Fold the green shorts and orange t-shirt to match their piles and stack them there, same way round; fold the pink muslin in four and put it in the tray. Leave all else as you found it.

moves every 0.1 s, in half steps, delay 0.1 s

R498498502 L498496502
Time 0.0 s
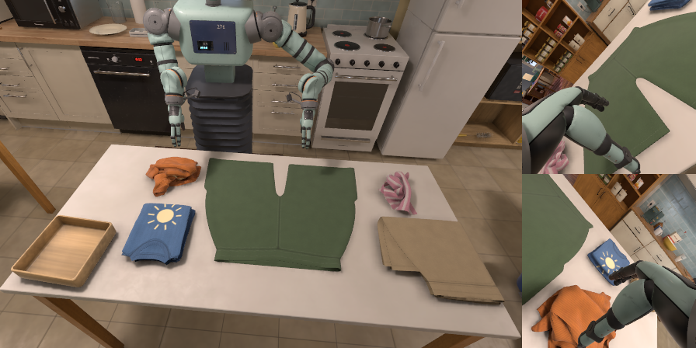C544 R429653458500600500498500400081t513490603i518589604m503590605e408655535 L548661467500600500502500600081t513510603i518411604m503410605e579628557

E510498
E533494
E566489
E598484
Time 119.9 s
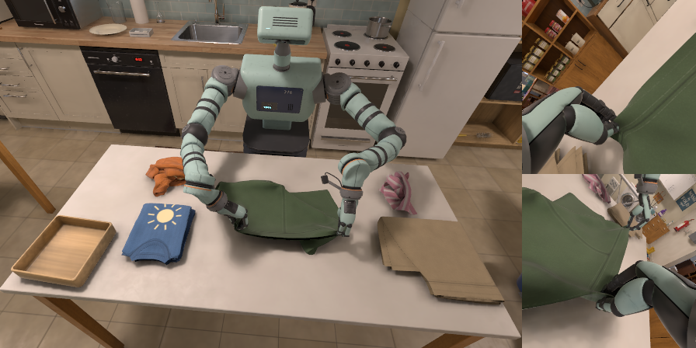C544 R487678374500600500598500481000t513533605i518544605m505545605e446644446 L567678369500600500509500600000t513462602i518453606m504455604e623643444

hold
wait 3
R499496506
hold
hold
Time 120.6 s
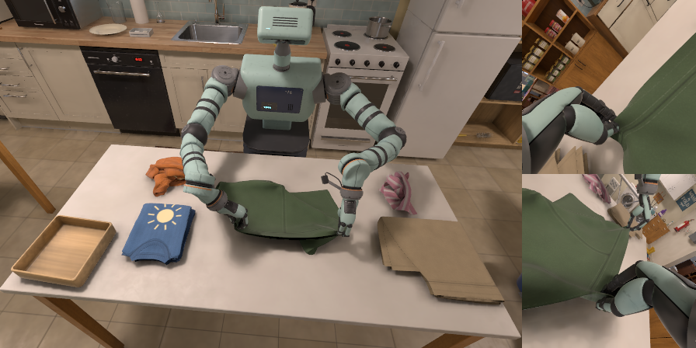C544 R487678375500600500598500481000t513533605i518544605m505545605e446644446 L567678369500600500509500600000t513462602i518453606m504455604e623643444

hold
R499484508496502500500 L499482508498500500500
R499466514494502501500 L499466512494500501500
R500448518492504501500 L499446516490500501500
R500434520490506499500 L500434518488500501500
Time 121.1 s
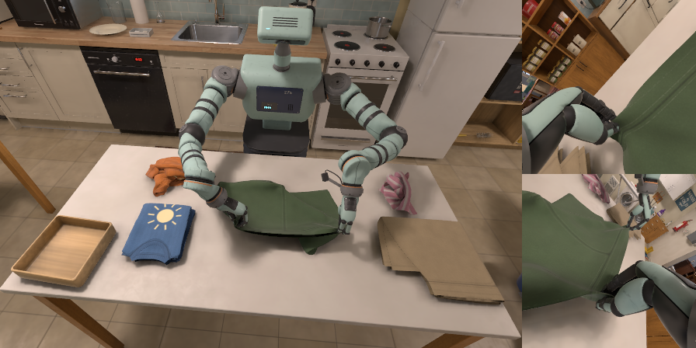C544 R487673376500600497598500479000t513533605i518544605m505545605e441644448 L567673370500600497509503600000t513462602i518453606m504455604e625641445

R500424522488508499500 L500424518486500501500
R498418520486508499500 L499418516484500501500
R497414516486508499500 L499414514484500501500
R499414512486508499500 L499416512484500501500
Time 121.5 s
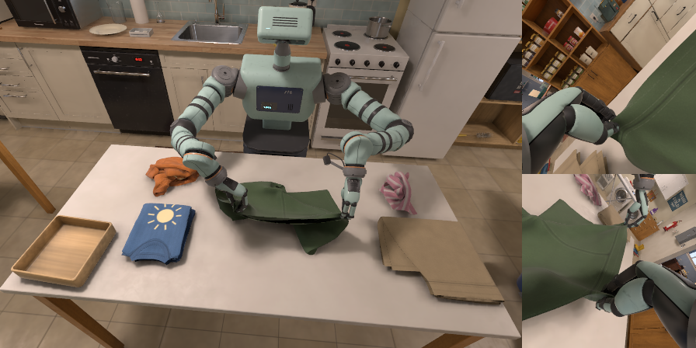C544 R486657379499599487596497474000t513533605i518544605m505545605e434639450 L567657373499599485509515598000t513462602i518453606m504455604e629634446

R499416510486508499500 L499416508484500501500
R497416510486508499500 L499416506484500501500
R497418508486508499500 L497416506484500501500
R497416506484508499500 L499416506484500501500
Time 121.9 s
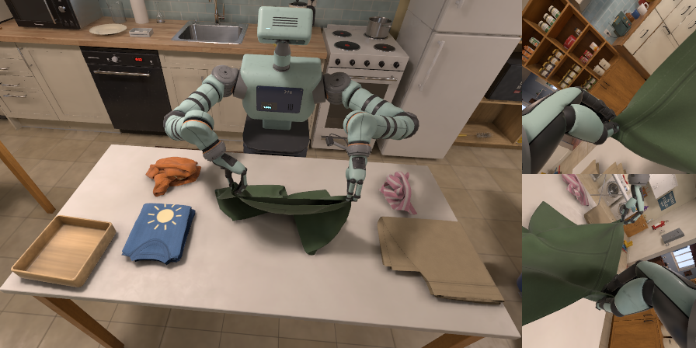C544 R486638381498597476595494468000t513533605i518544605m505545605e431631450 L567639374498596473509527596000t513462602i518453606m504455604e629627446

R496416504482508500500 L498418504480500502500
R498418504482510498500 L498418502476500502500
R496420498481510494500 L498420500476500502500
R495420494479510494500 L496420496474500502500
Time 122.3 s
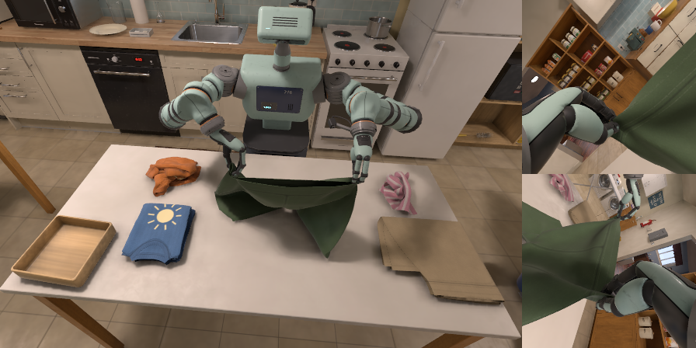C544 R486621381498593463592488463000t513533605i518544605m505545605e429624451 L566621374497591458508542591000t513462602i518453606m504455604e629622446

R495420490477512494500 L495420488472500503500
R493420487477512494500 L495422484472500503500
R492420483477510494500 L494422482472500503500
R494422478478512496500 L494422478474500502500
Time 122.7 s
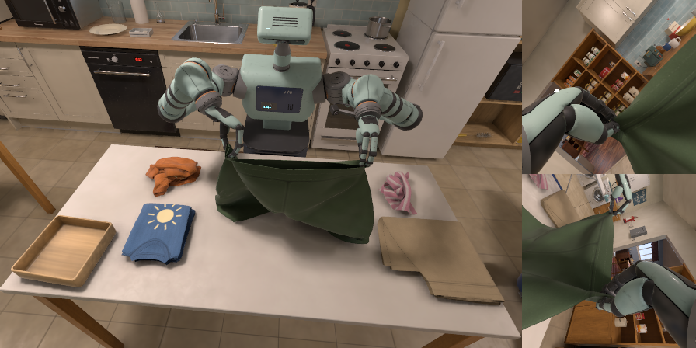C544 R484603377498586449588477458000t513533605i518544605m505545605e431617450 L565604370495581441507559580000t513462602i518453606m504455604e626619444

R494422474478512496500 L493422472474500502500
R493422470477512494500 L493422470472500503500
R493422468477512494500 L491424467470500503500e475486486
R493424467477512494500 L493424465470500503500
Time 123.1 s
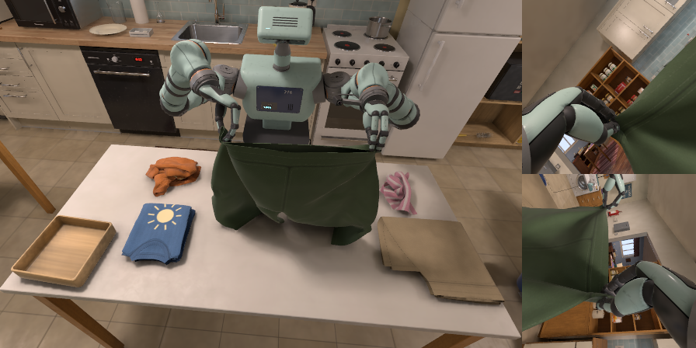C544 R483587370497577436583467455000t513533605i518544605m505545606e436610449 L564587363494568427506573568000t513462602i518453606m504455604e621616441

R493430467478510496500 L493430467474500502500
R493438468480510496500 L493438468476500502500
R494452476484508497500 L494452476482500502500
R495464484488506499500 L497464484486500501500t504474485
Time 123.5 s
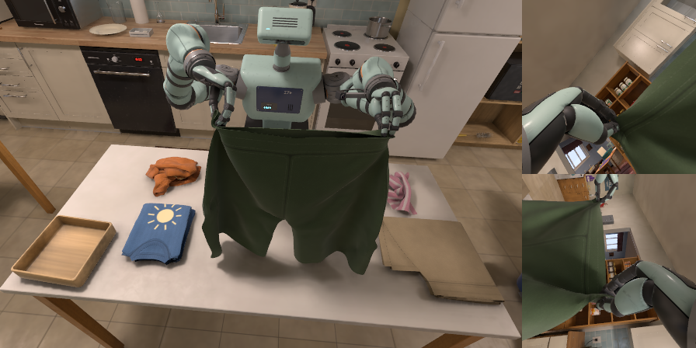C544 R482572362494567426578457455000t513533605i518544605m505545606e443603448 L562573354493554416505584554000t513462602i518453606m504455604e615613439

R497478494 L497480494
R498492500 L500490502
hold
hold
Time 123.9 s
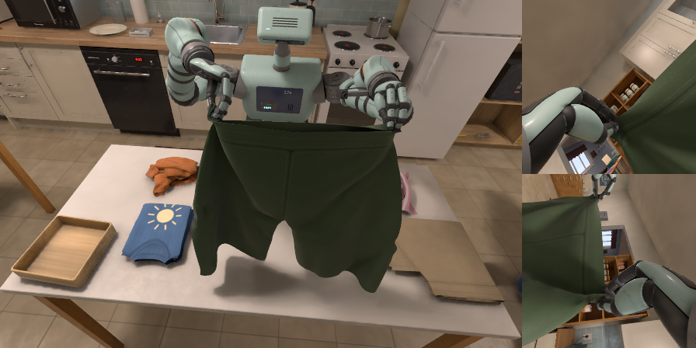C544 R481569359493565424578455455000t513533605i518544605m505545606e444602448 L562569352492550414505587550000t513462602i518453606m504455604e614612438

Lm500510495
hold
hold
Li497525487
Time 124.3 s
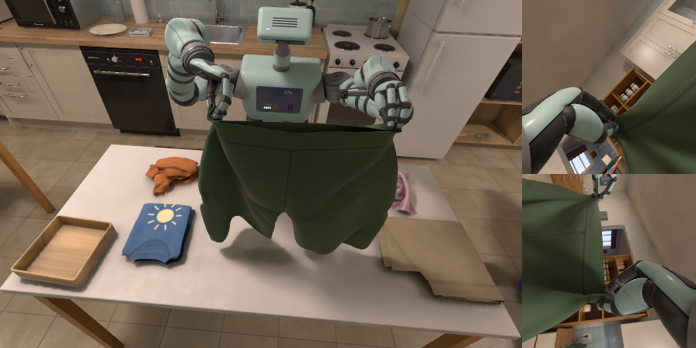C544 R481569359493564424577455455000t513533605i518544605m505545606e444602448 L562569352492550414505587550000t513461602i518453606m502455604e614612438

Lt505474484
hold
hold
hold
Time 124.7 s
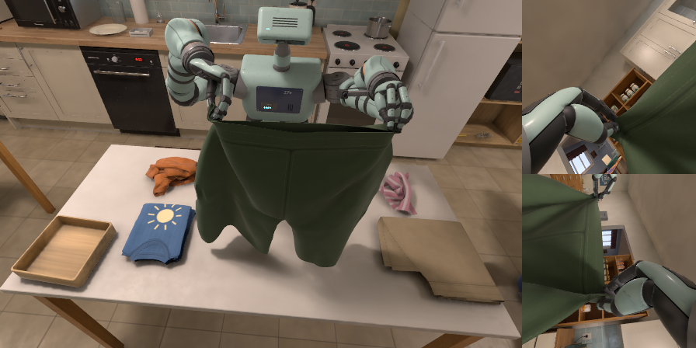C544 R481569359493564424577455455000t513533605i518544605m505545606e444602448 L562569352493550414505587550000t513462602i519453606m502456604e614612438

hold
Lt504473484
hold
hold
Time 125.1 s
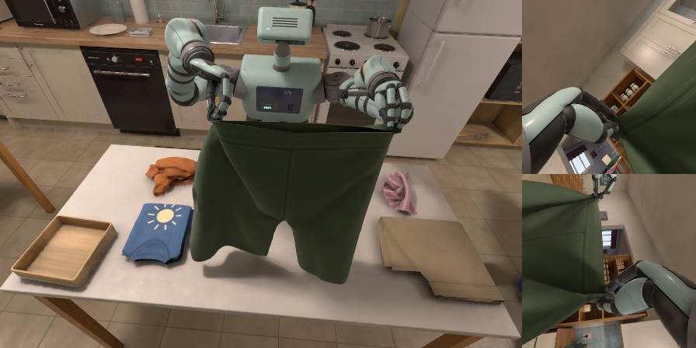C544 R481569359493564424577455455000t513533605i518544605m505545606e444602448 L562569352493550414505587550000t513462602i519453606m502456604e614612438

hold
hold
hold
hold
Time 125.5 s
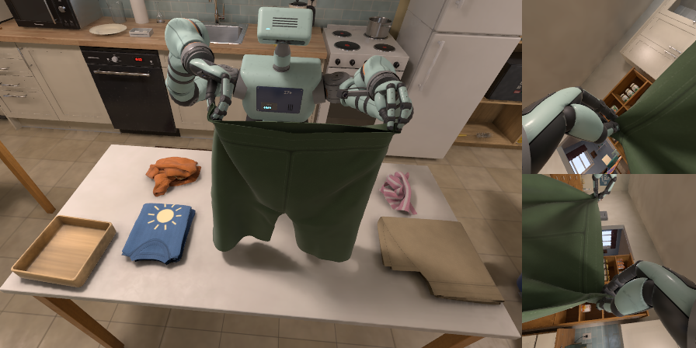C544 R481569359493564424577455455000t513533605i518544605m505545606e444602448 L562569352493550414505587550000t513461602i519453606m502456604e614612438

hold
hold
hold
hold
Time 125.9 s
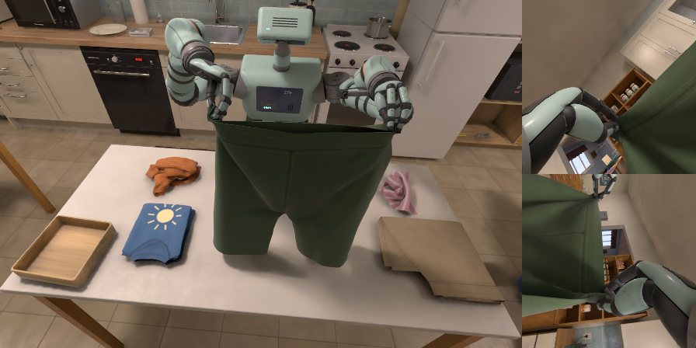C544 R481569359493565424577455455000t513533605i518544605m505545606e444602448 L562569352493550414505587550000t513461602i519453606m502456604e614612438

hold
hold
hold
hold
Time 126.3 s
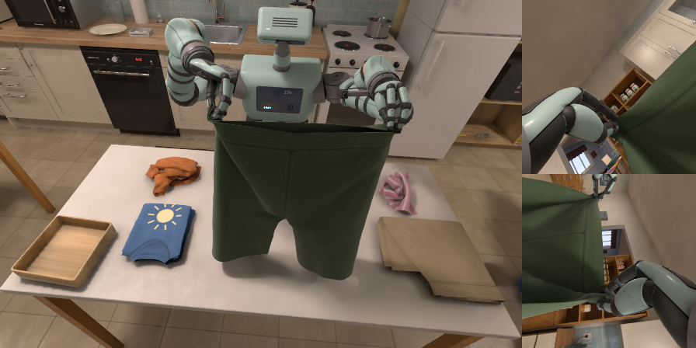C544 R481569359493564424577455455000t513533605i518544605m505545606e444602448 L562569352493550414505587550000t513461602i519453606m502456604e614612438

hold
hold
hold
hold
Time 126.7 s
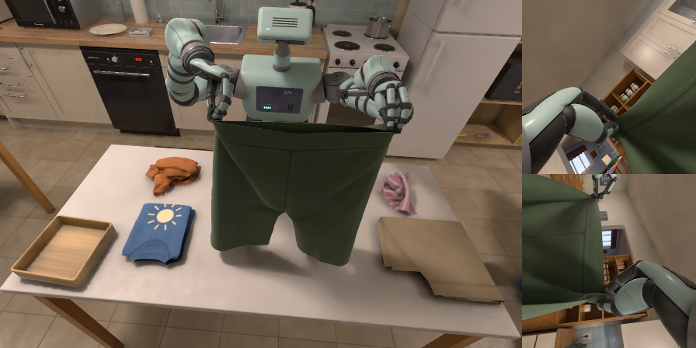C544 R481569359493564424577455455000t513533605i518544605m505545606e444602448 L562569352493550414505587550000t513461602i519453606m502456604e614612438

hold
hold
hold
hold
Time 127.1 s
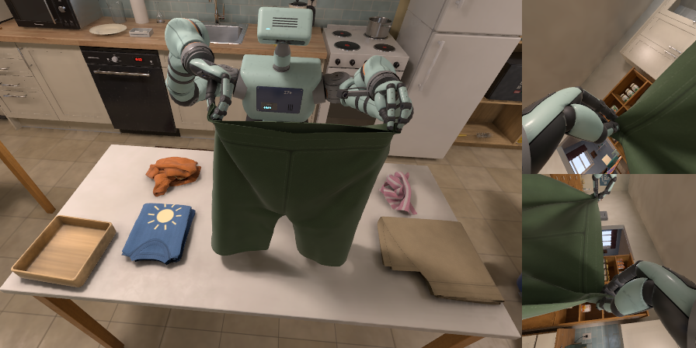C544 R481569359493565424577455455000t513533605i518544605m505545606e444602448 L562569352493550414505587550000t513461602i519453606m502456604e614612438

hold
hold
hold
hold
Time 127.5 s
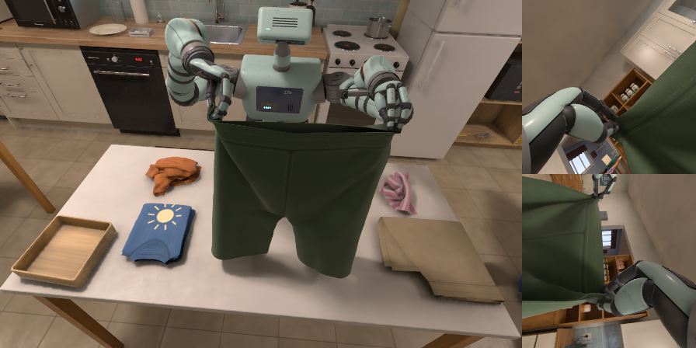C544 R481569359493564424577455455000t513533605i518544605m505545606e444602448 L562569352493550414505587550000t513461602i519453606m502456604e614612438

hold
hold
hold
hold
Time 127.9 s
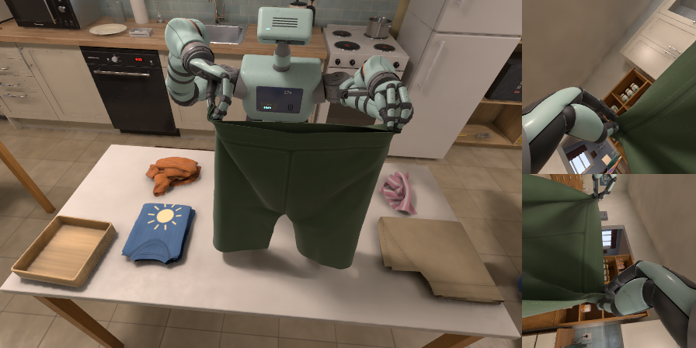C544 R481569359493564424577455455000t513533605i518544605m505545606e444602448 L562569352493550414505587550000t513461602i519453606m502456604e614612438

hold
hold
hold
hold
